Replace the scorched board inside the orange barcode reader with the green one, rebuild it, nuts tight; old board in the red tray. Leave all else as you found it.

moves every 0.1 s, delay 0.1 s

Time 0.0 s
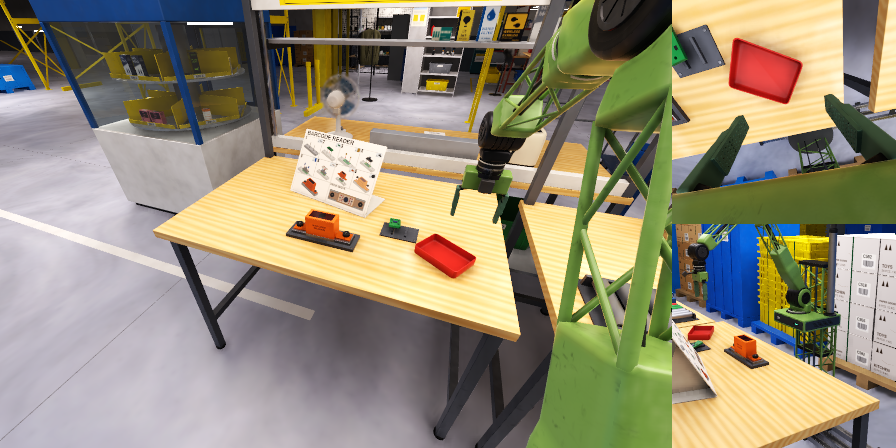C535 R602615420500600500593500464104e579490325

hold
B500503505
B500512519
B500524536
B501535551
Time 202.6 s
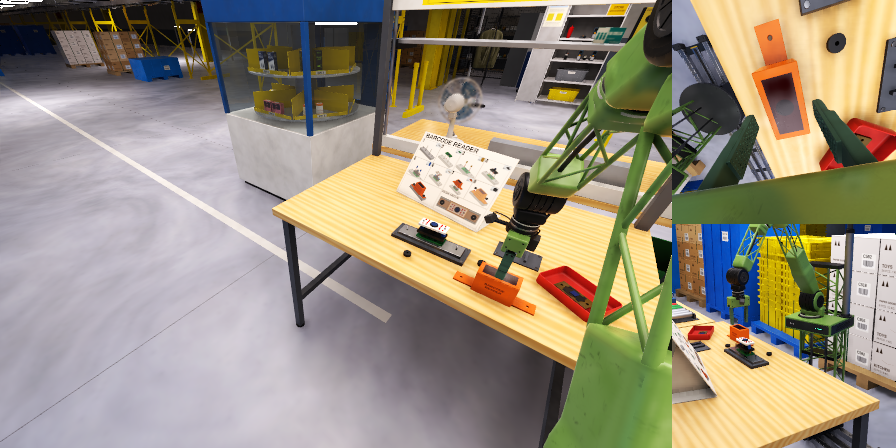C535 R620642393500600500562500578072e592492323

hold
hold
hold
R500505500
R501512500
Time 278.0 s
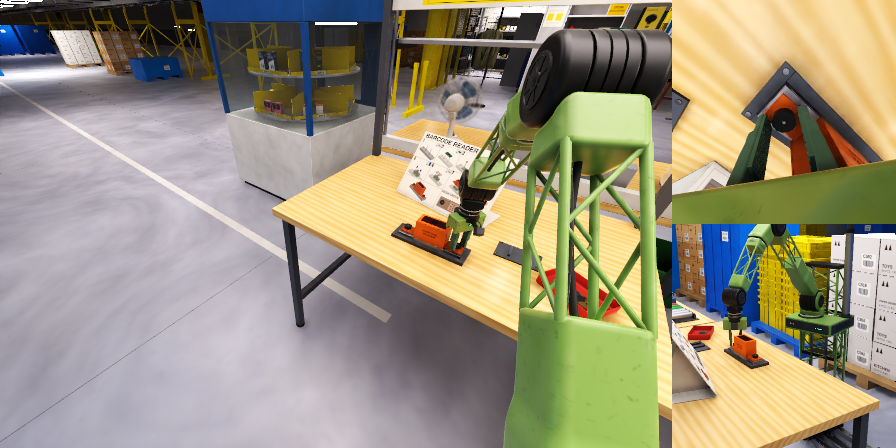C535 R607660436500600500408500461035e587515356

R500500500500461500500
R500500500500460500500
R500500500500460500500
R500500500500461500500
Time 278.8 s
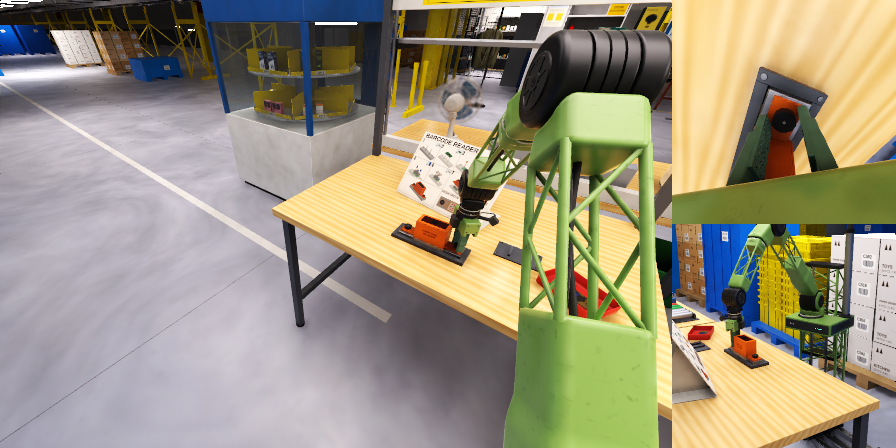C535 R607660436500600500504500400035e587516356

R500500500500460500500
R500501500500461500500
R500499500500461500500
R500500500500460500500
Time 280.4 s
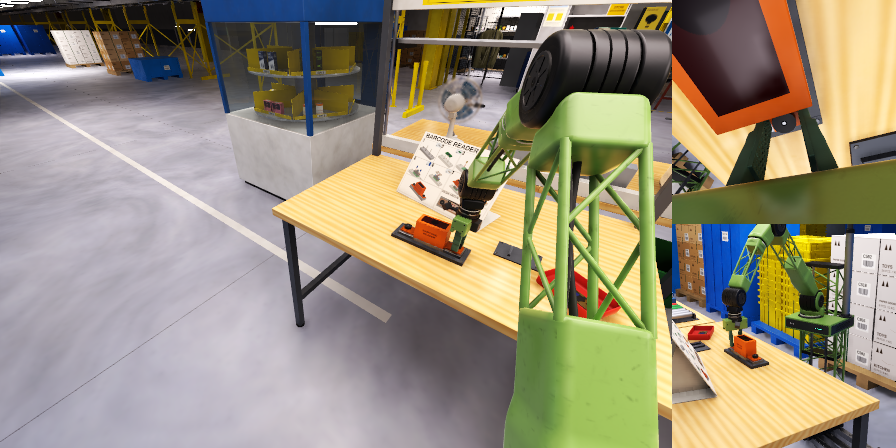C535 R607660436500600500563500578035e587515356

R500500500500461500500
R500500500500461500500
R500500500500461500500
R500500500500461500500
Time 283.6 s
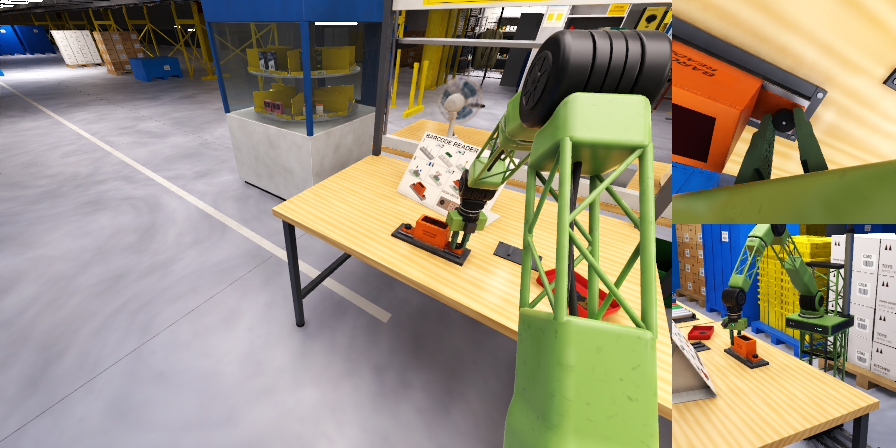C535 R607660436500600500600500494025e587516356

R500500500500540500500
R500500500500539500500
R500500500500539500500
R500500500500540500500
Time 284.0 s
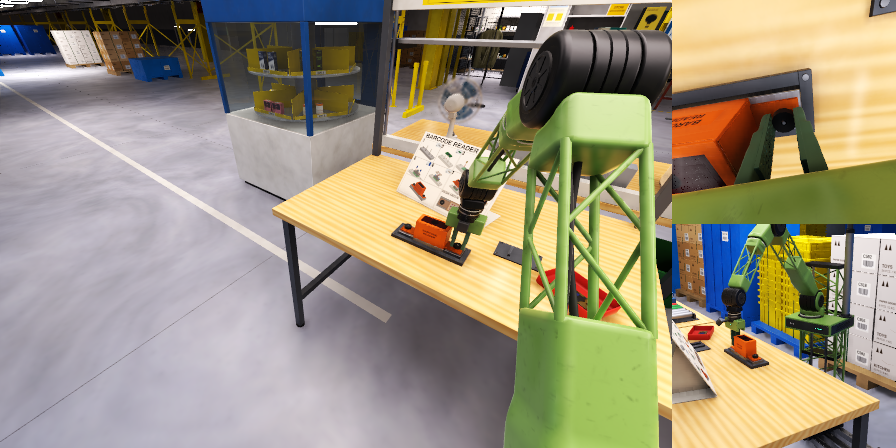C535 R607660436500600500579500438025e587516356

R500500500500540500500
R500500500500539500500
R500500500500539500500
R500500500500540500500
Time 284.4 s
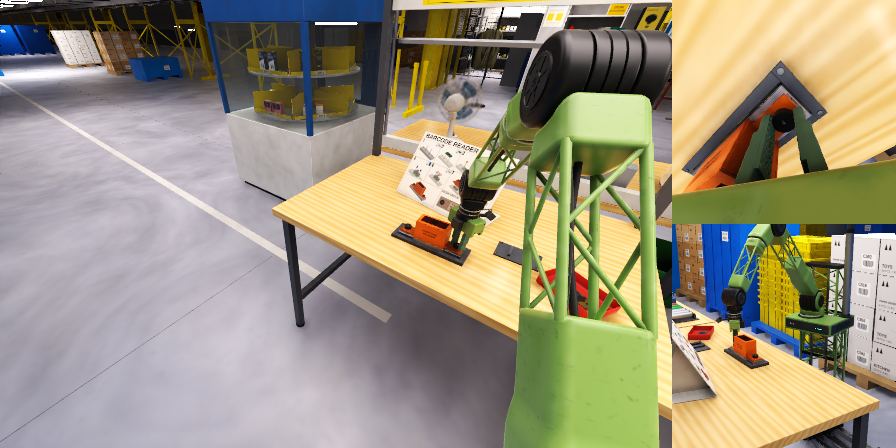C535 R607660436500600500529500404025e587516356

R500500500500540500500
R500500500500539500500
R500500500500539500500
R500500500500539500500
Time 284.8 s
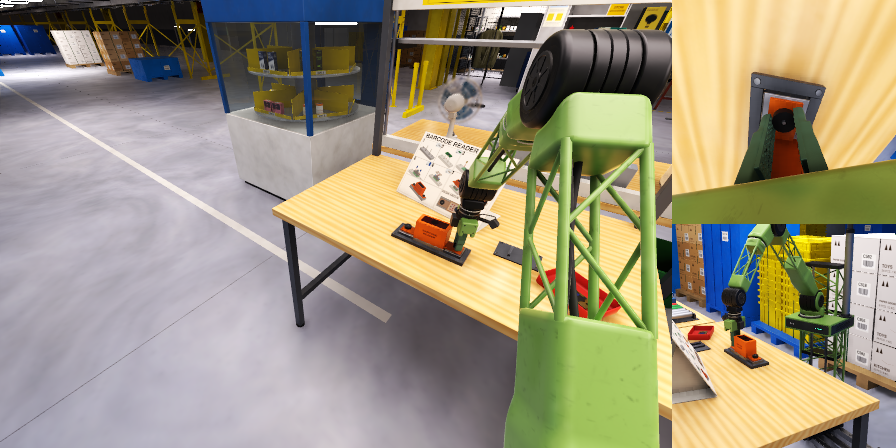C535 R607660436500600500470500405025e587515356

R500500500500540500500
R500500500500540500500
R500500500500539500500
R500500500500539500500
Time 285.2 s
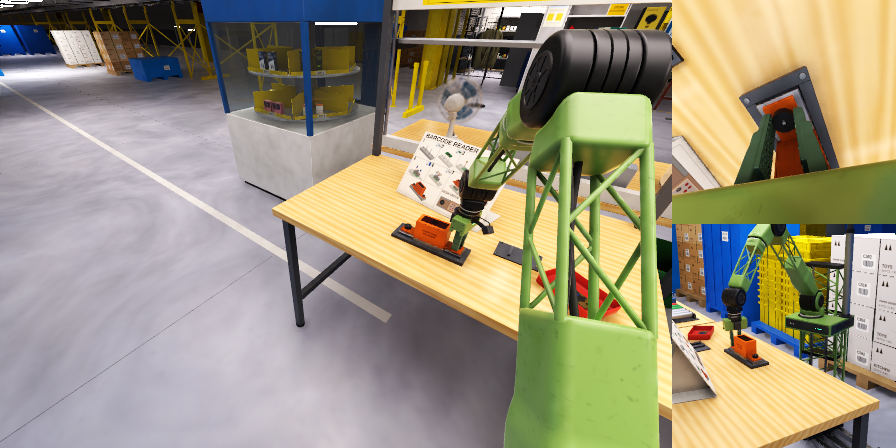C535 R607660436500600500421500439025e587515356

R500500500500539500500
R500500500500539500500
R500500500500529500500
R500500500500513500500
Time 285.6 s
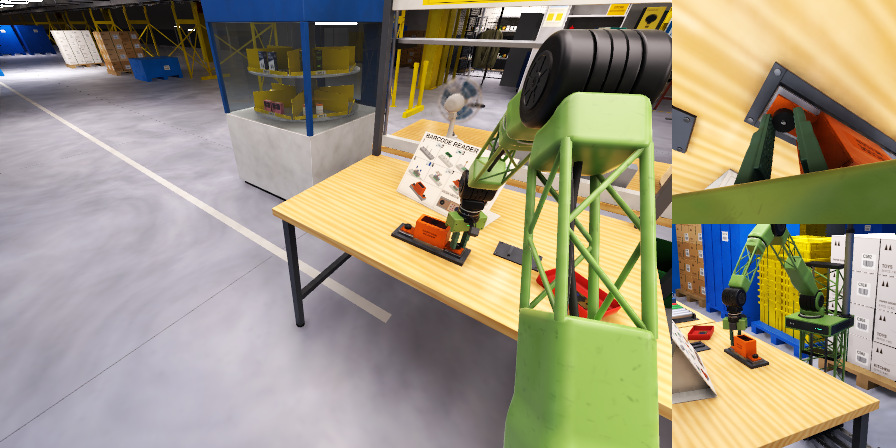C535 R607660436500600500400500492025e587515356

hold
hold
R500500500500500500510
hold
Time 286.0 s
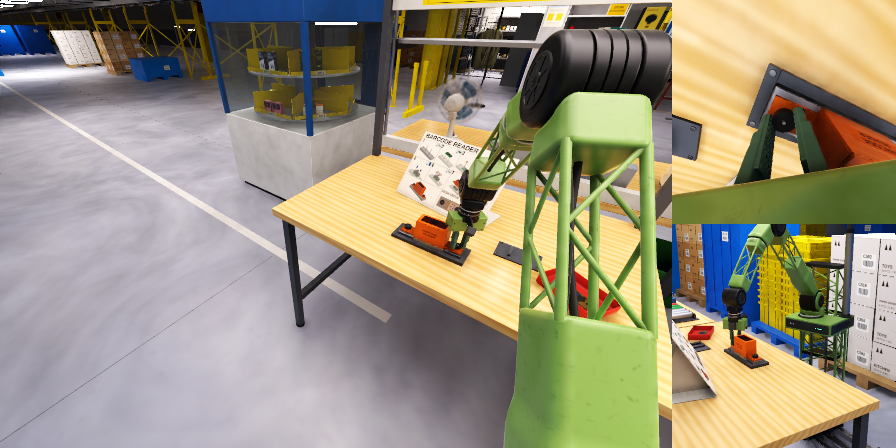C535 R607660436500600500400500498025e587515356

hold
hold
R500500500500496500500
R500500500499482500500
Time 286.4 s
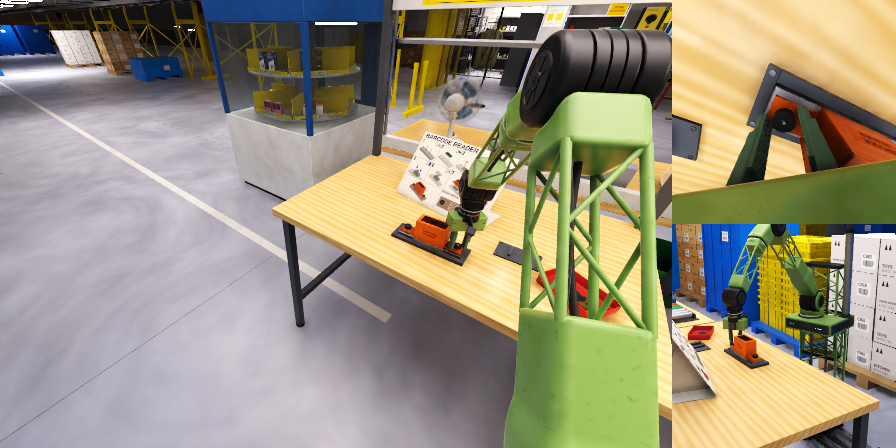C535 R607660436500600500400500497035e587515356

R500500500499468500500
R500500500500461500500
R500500500501460500500
R500500500500461500500
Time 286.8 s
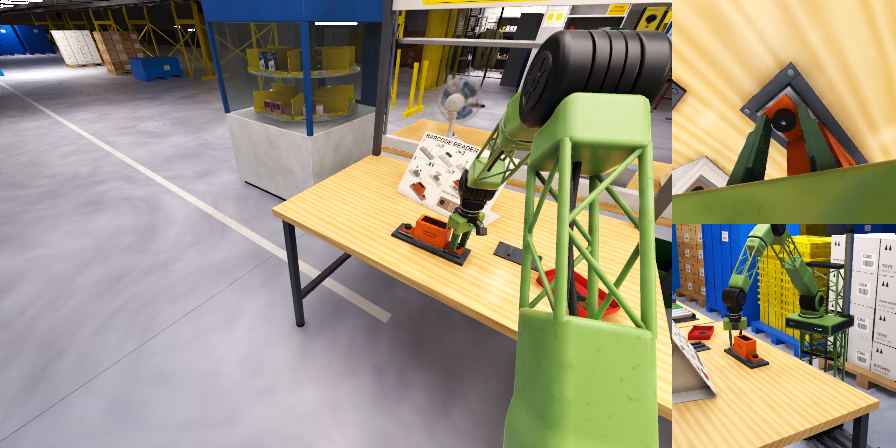C535 R607660436500600500413500451035e587516356

R500500500500461500500
R500500500500461500500
R500500500500461500500
R500500500500460500500
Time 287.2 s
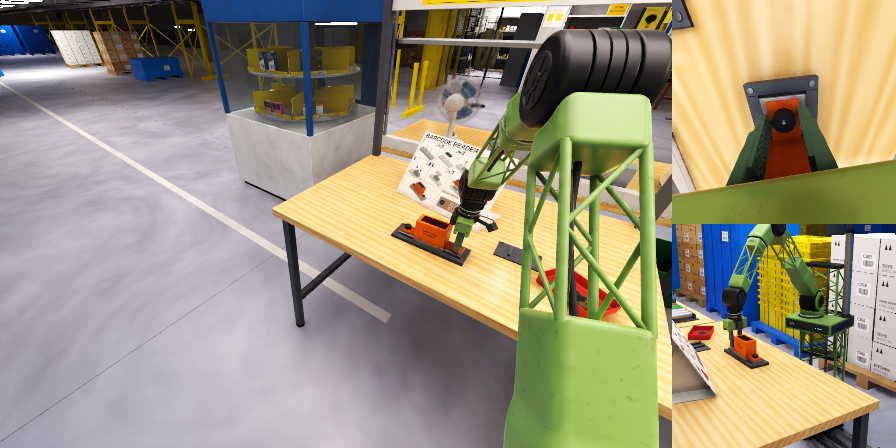C535 R607660436500600500456500410035e587515356

R500500500500460500500
R500500500500461500500
R500501500500461500500
R500500500500460500500
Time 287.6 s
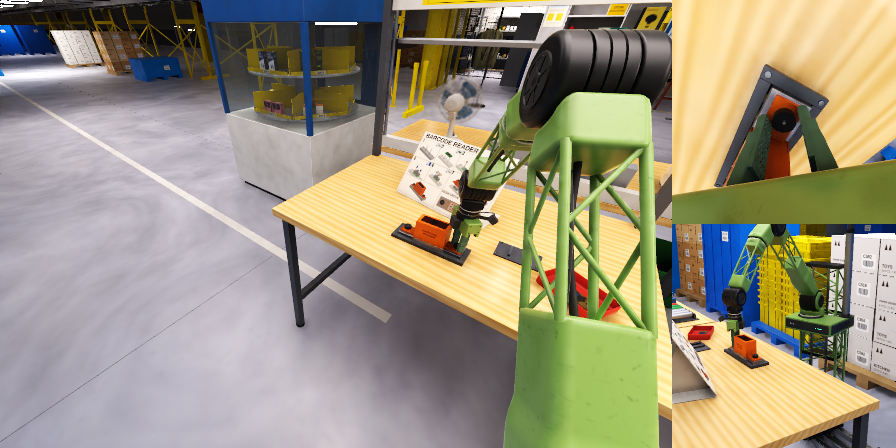C535 R607660436500600500515500401035e587515356

R500500500499460500500
R500500500499461500500
R500500500500461500500
R500499500500461500500
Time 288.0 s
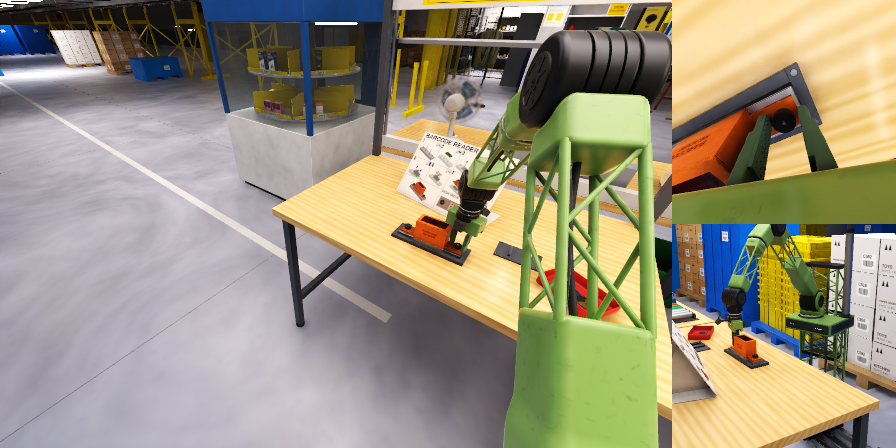C535 R607660436500600500568500427035e587516356

R500500500500461500500
R500501500500460500500
R500500500500460500500
R500500500500461500500
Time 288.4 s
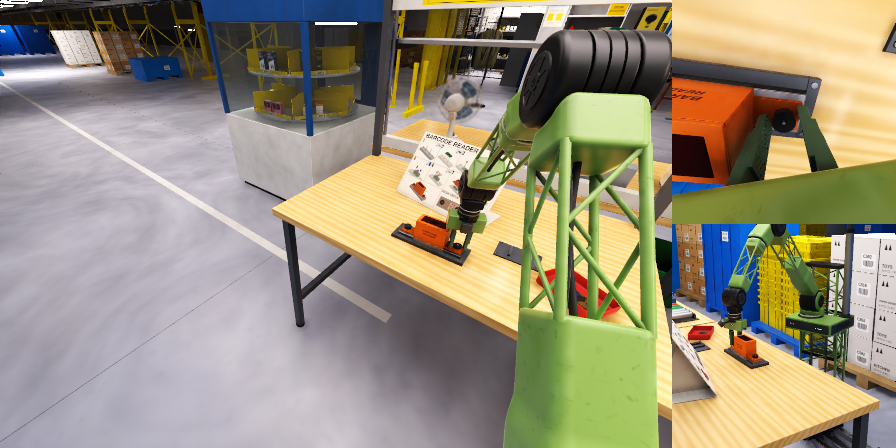C535 R607660436500600500598500479035e587516356

R500500500500461500500
R500500500500461500500
R500500500500461500500
R500500500500460500500
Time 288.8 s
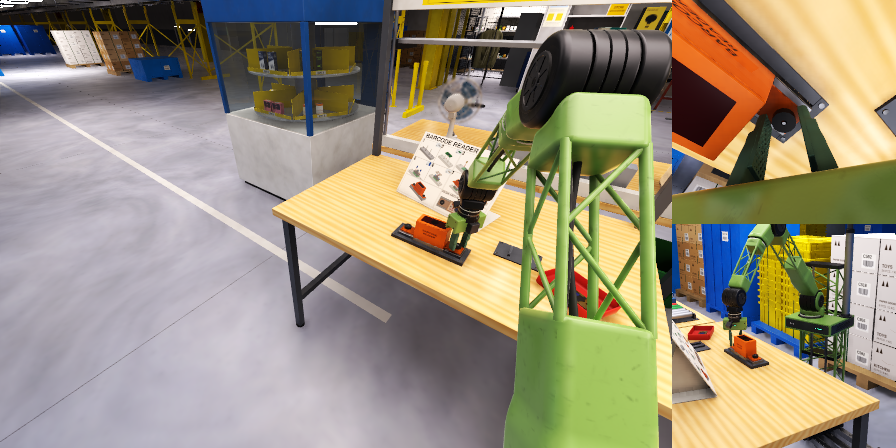C535 R607660436500600500593500538035e587516356

R500500500500460500500
R500500500500461500500
R500500500500461500500
R500500500500461500500
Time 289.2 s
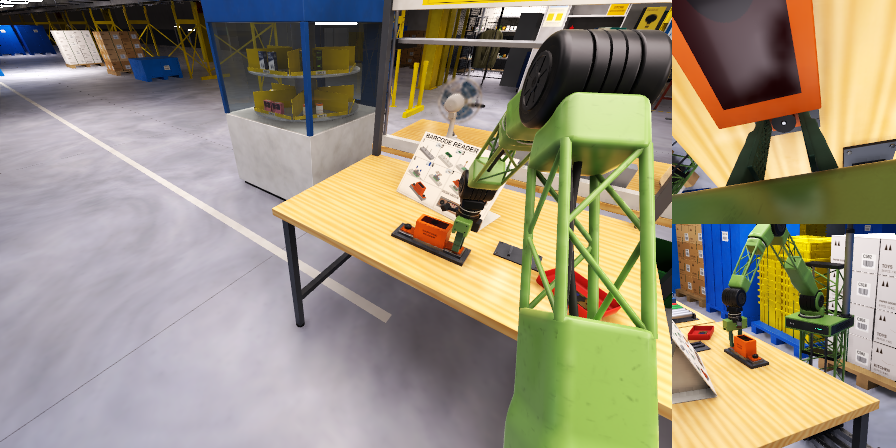C535 R607660436500600500554500584035e587516356

R500500500500460500500
R500500500500460500500
R500500500500461500500
R500500500500461500500
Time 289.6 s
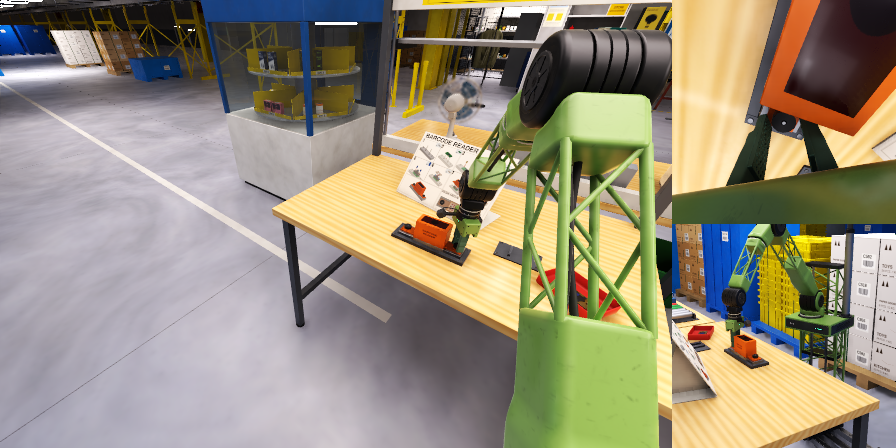C535 R607660436500600500497500600035e587516356

R500500500500461500500
R500500500500461500500
R500500500500461500465
R500500500500473500500
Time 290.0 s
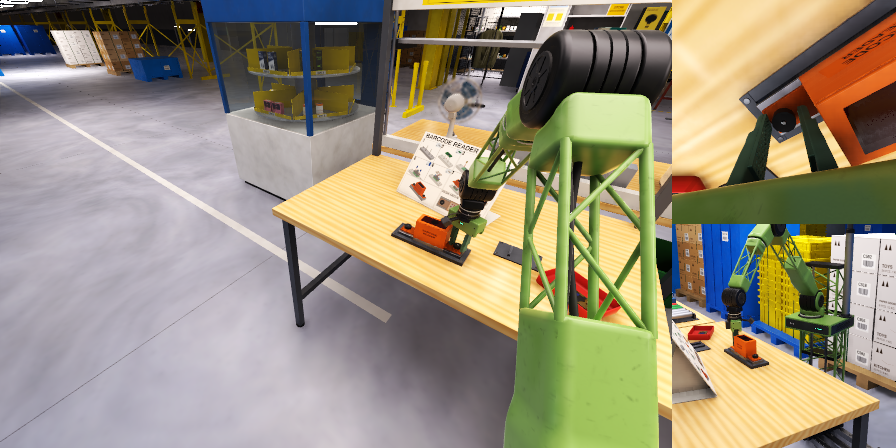C535 R607660436500600500441500581035e587516356

R500500500500489500500
hold
hold
hold
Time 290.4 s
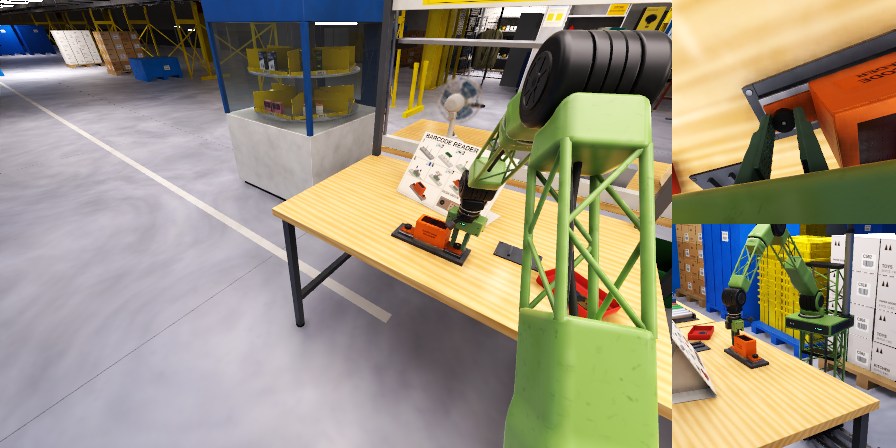C535 R607660436500600500428500569025e587516356

hold
R500500500500512500500
R500500500500528500500
R500500500500537500500
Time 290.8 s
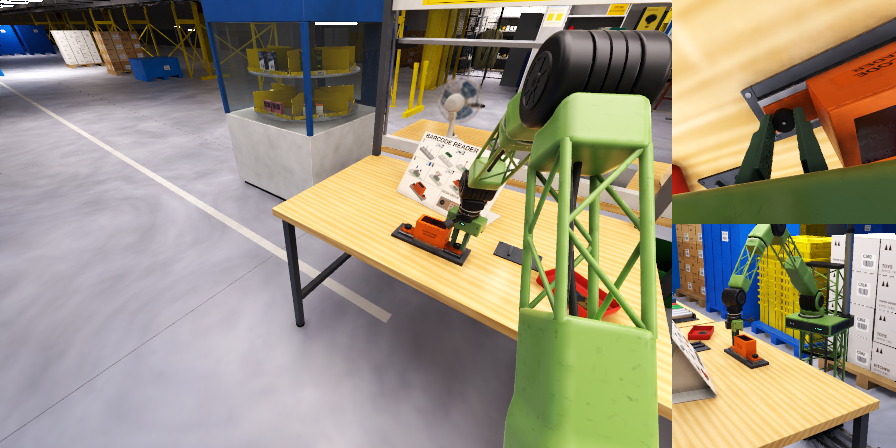C535 R607660436500600500438500578025e587516356

R500500500500539500500
R500500500500539500500
R500500500500540500500
R500500500500540500500
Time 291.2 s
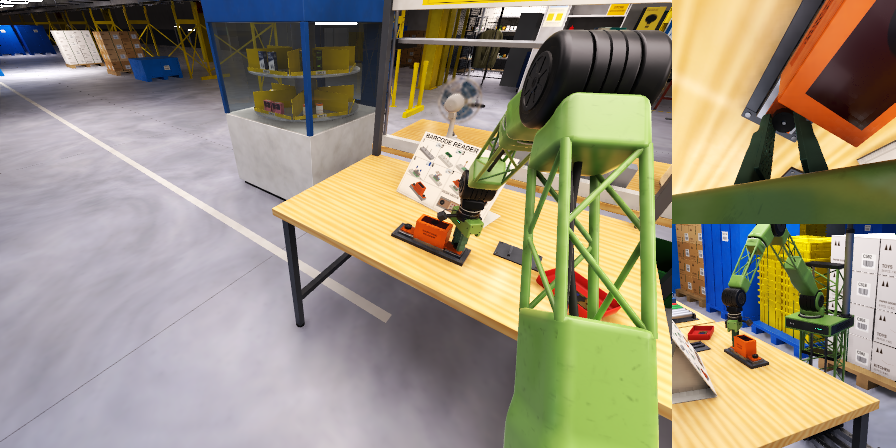C535 R607660436500600500492500600025e587516356

R500500500500539500500
R500500500500539500500
R500500500500540500500
R500500500500540500500
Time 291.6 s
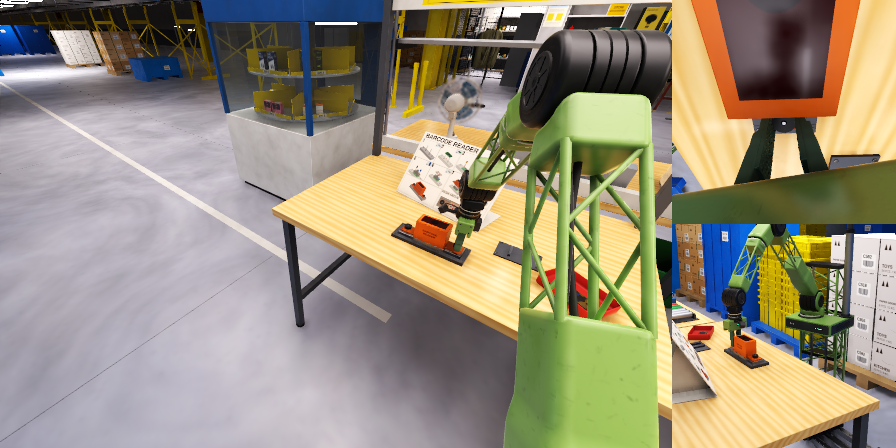C535 R607660436500600500551500586025e587516356

R500500500500539500500
R500500500500539500500
R500500500500540500500
R500500500500540500500
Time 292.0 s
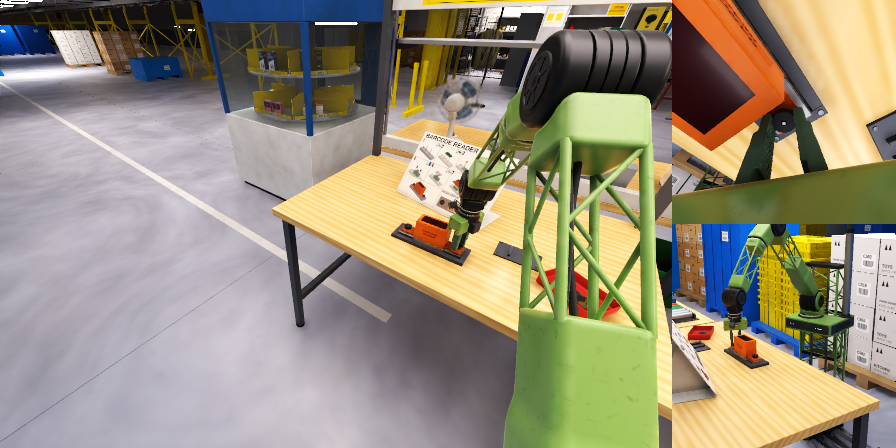C535 R607660436500600500591500542025e587516356

R500500500500539500500
R500500500500539500500
R500500500500539500500
R500500500500540500500
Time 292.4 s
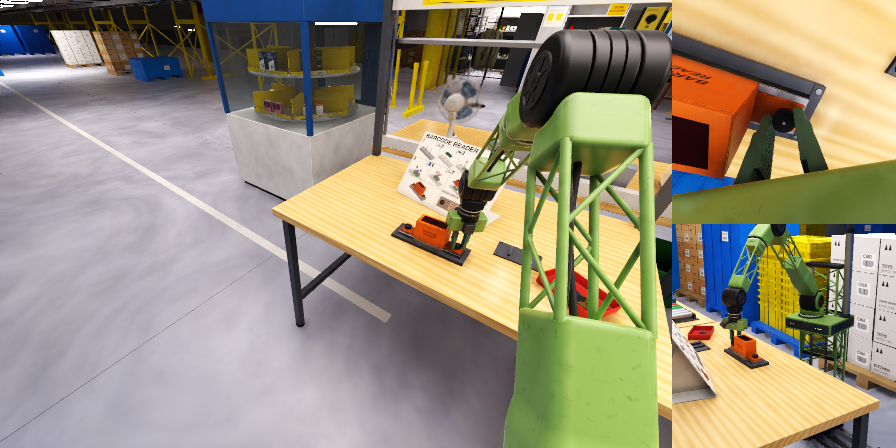C535 R607660436500600500599500483025e587516356

R500500500500540500500
R500500500500539500500
R500500500500539500500
R500500500500540500500
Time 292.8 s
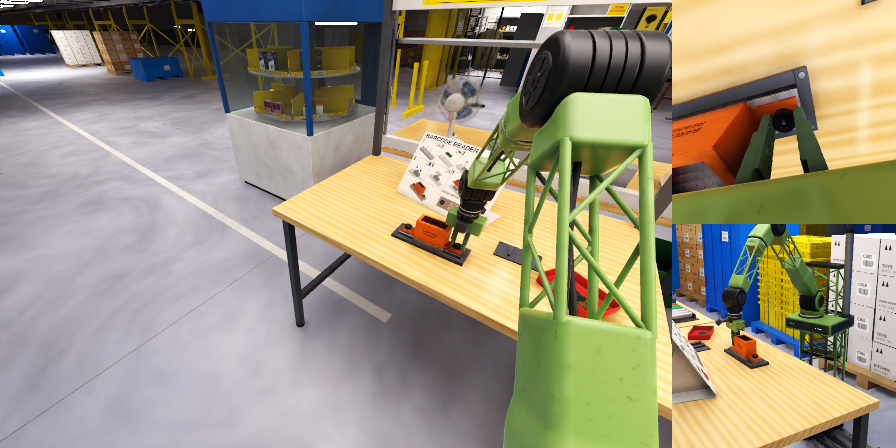C535 R607660436500600500572500430025e587516356

R500500500500540500500
R500500500500539500500
R500500500500539500500
R500500500500540500500
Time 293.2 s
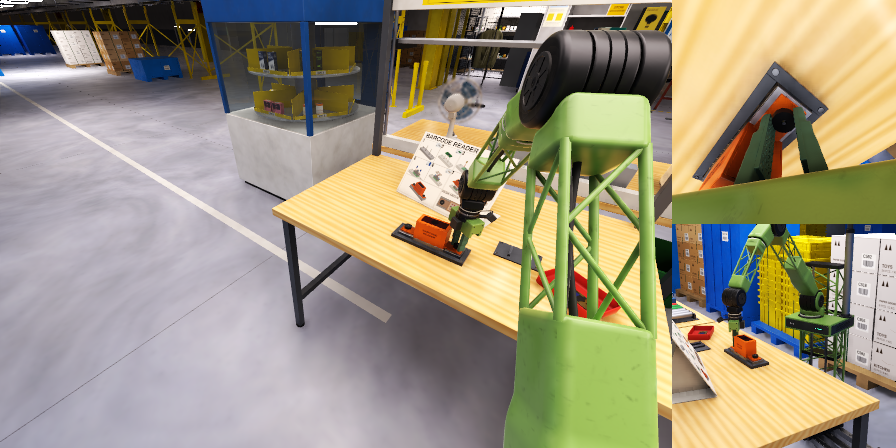C535 R607660436500600500519500402025e587516356

R500500500500540500500
R500500500500539500500
R500500500500539500500
R500500500500540500500
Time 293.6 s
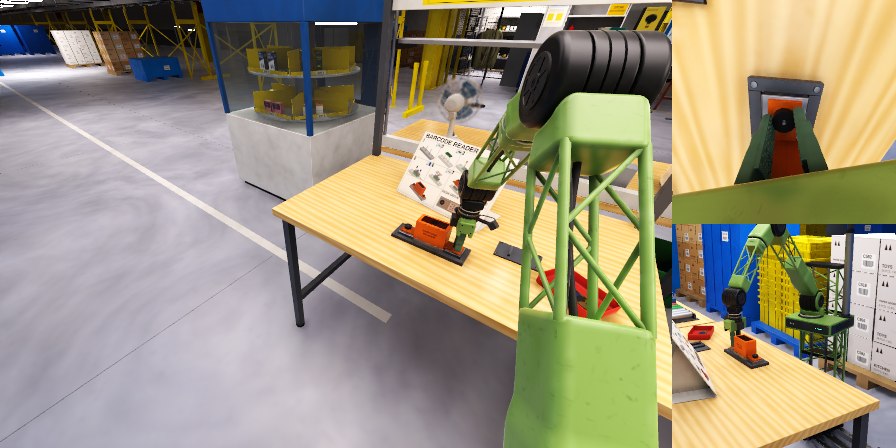C535 R607660436500600500460500408025e587516356

R500500500500540500500
R500500500500539500500
R500500500500539500500
R500500500500539500500
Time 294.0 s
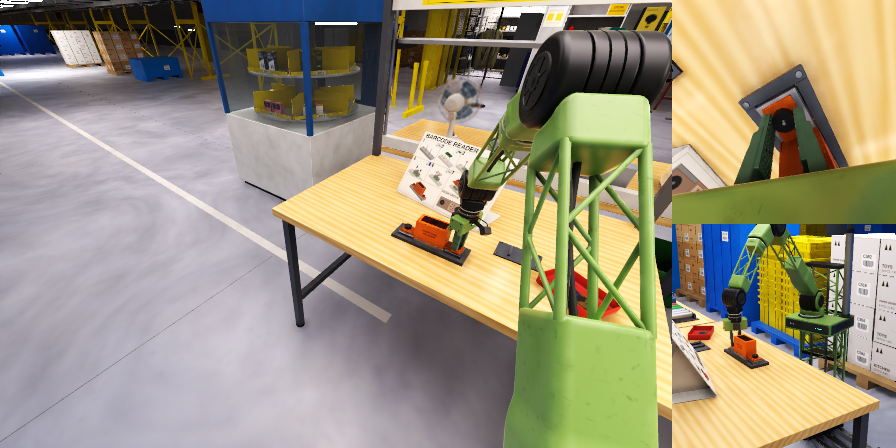C535 R607660436500600500415500447025e587516356

R500500500500539500500
R500500500500533500500
R500500500500518500500
hold
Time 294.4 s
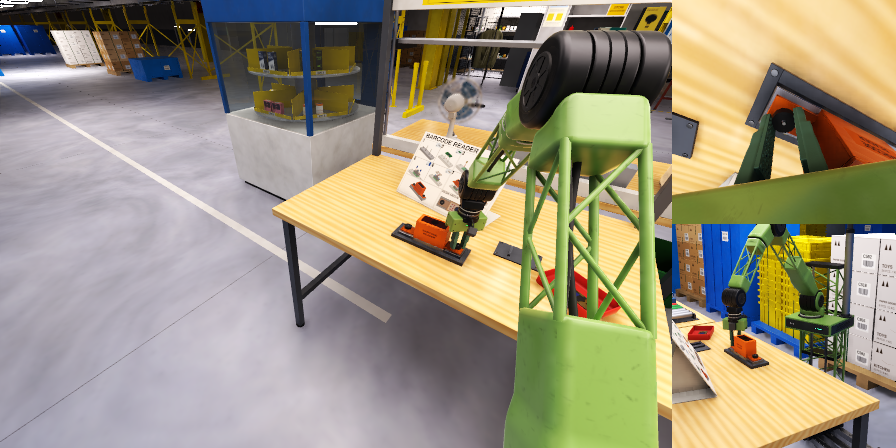C535 R607660436500600500400500496025e587516356

hold
R500500500500500500510
hold
hold
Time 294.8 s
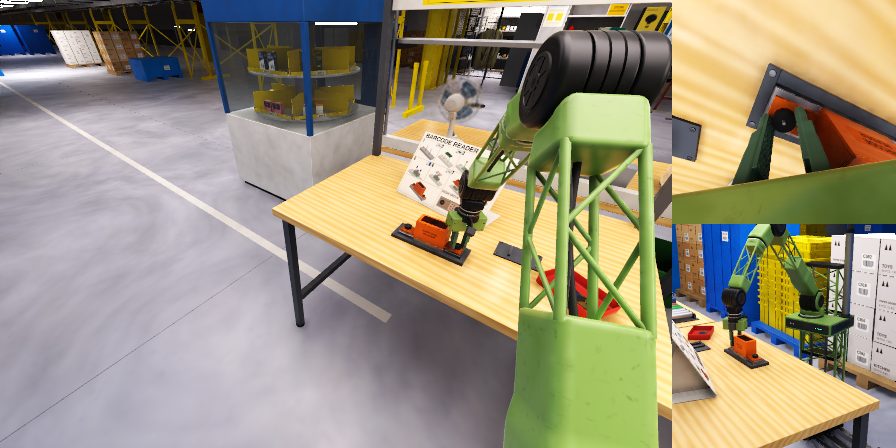C535 R607660436500600500400500498033e587516356

hold
R500500500500499500500
R500500500500486500500
R500500500500470500500
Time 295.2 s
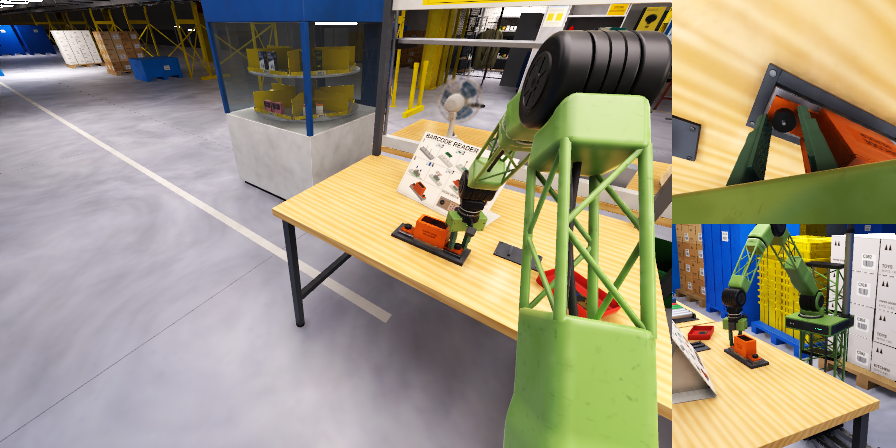C535 R607660436500600500400500495035e587516356

R500500500500463500500
R500500500500461500500
R500500500500460500500
R500500500500460500500
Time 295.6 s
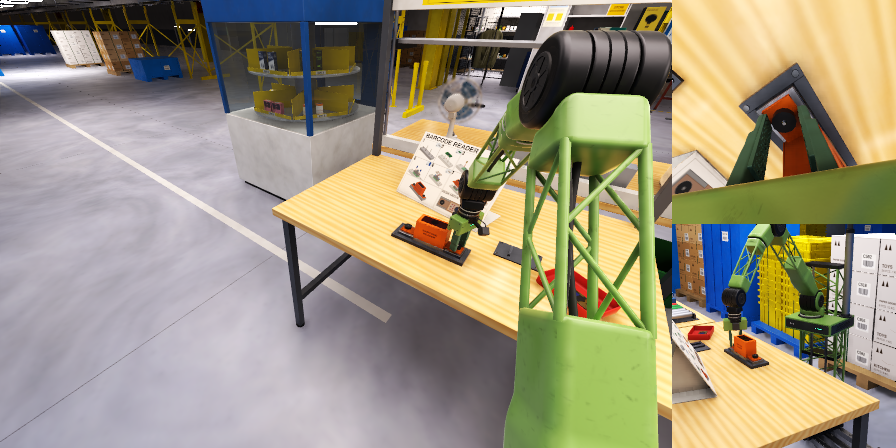C535 R607660436500600500419500442035e587516356

R500500500500460500500
R500500500500460500500
R500500500500461500500
R500500500500461500500
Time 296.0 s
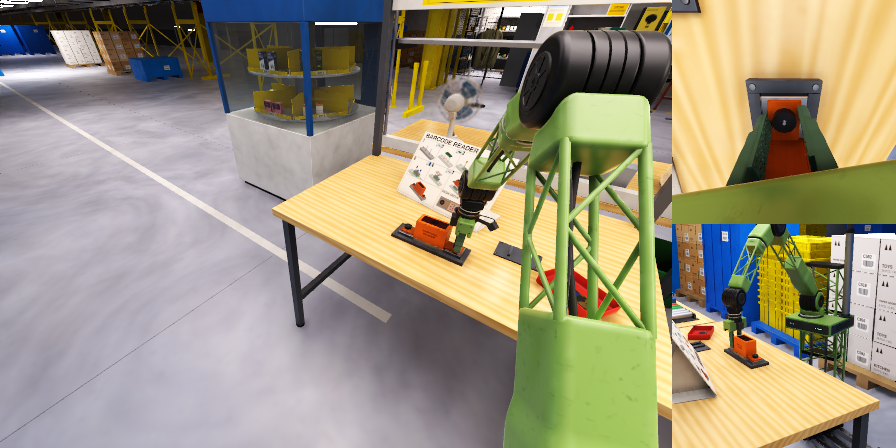C535 R607660436500600500467500406035e587516356

R500500500500460500500
R500500500500460500500
R500500500500461500500
R500500500500461500500
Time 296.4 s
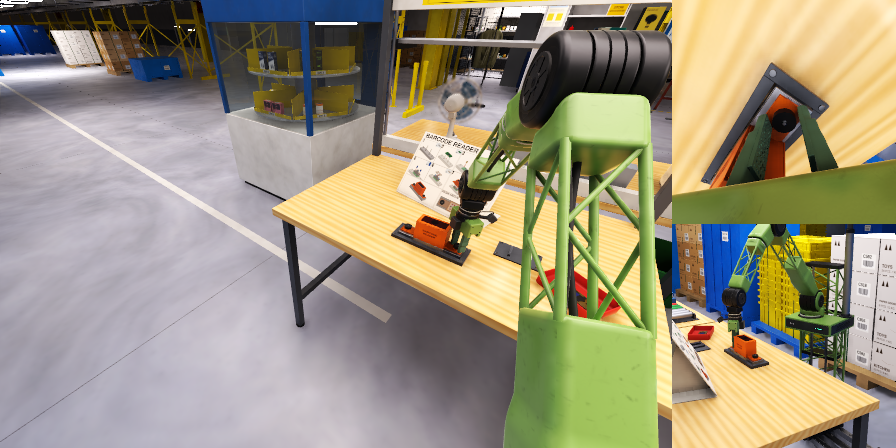C535 R607660436500600500526500404035e587516356

R500500500500460500500
R500500500500460500500
R500500500499460500500
R500500500499460500500
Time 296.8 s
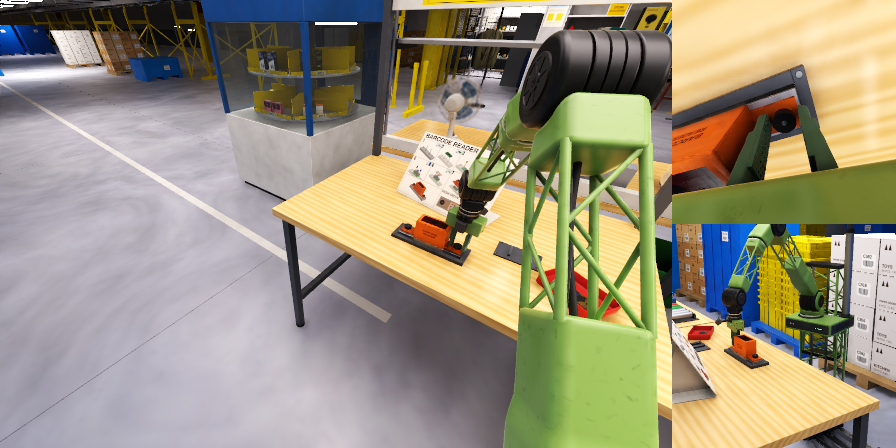C535 R607660436500600500577500436035e587516356

R499500500500461500500
R500499500500461500500
R500500500500460500500
R500501500500460500500
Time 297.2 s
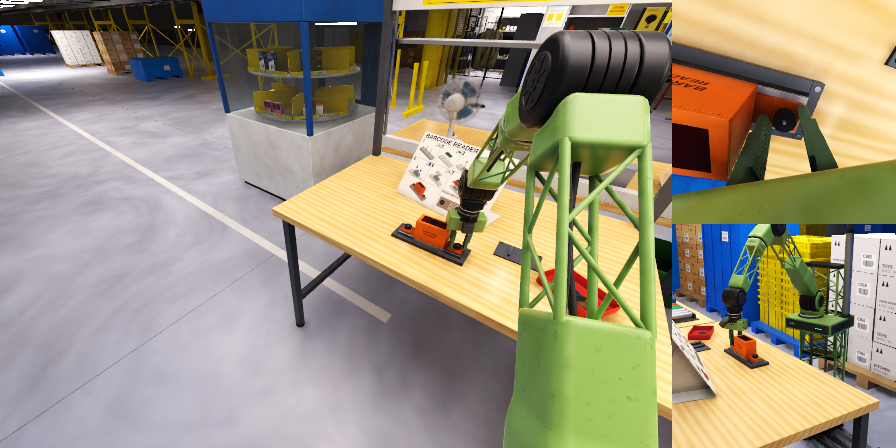C535 R607660436500600500600500491035e587516356

R500500500500460500500
R500499500500461500500
R500500500500461500500
R500500500500460500500
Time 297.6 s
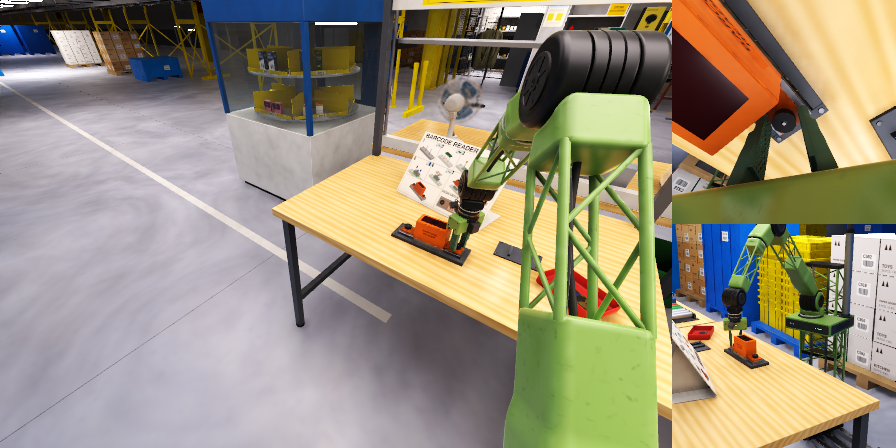C535 R607660436500600500587500550035e587516356

R500500500500460500500
R500500500500460500500
R500500500500460500500
R500500500500461500500
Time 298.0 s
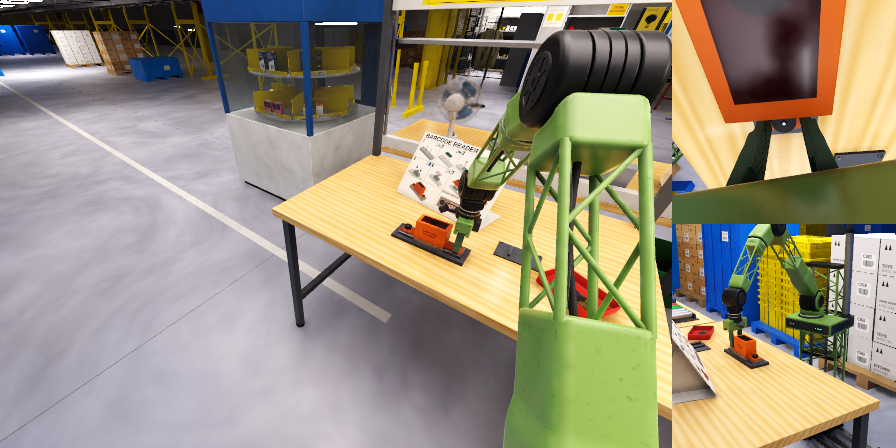C535 R607660436500600500542500591035e587516356

R500500500500462500465
R500500500500474500500
hold
hold
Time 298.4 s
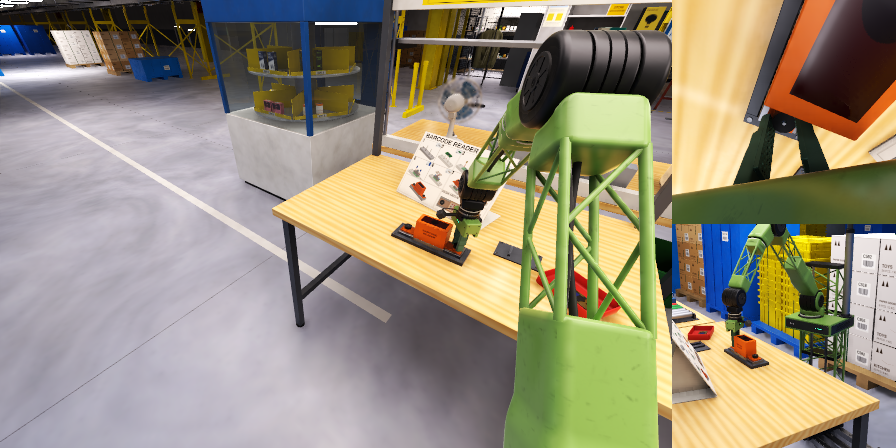C535 R607660436500600500498500600026e587516356

R500500500500500500500
hold
R500500500500501500500
R500500500500514500500
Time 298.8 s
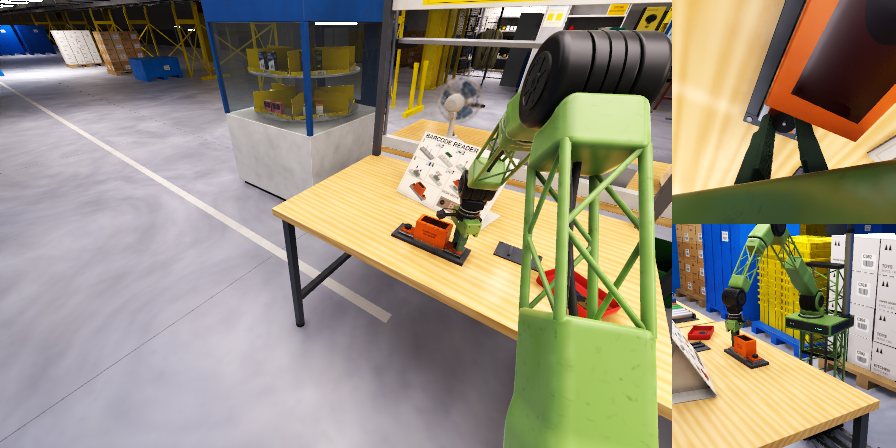C535 R607660436500600500498500600025e587516356

R500500500500530500500
R500500500500538500500
R500500500500540500500
R500500500500540500500
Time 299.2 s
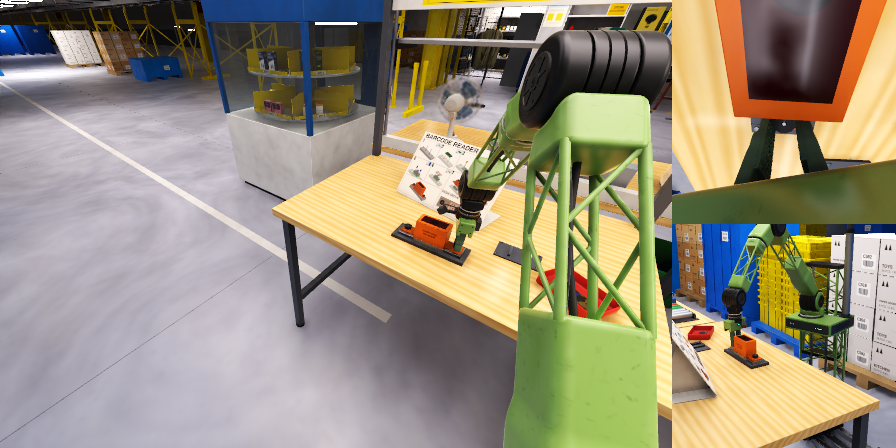C535 R607660436500600500542500591025e587516356

R500500500500540500500
R500500500500540500500
R500500500500540500500
R500500499500540500500
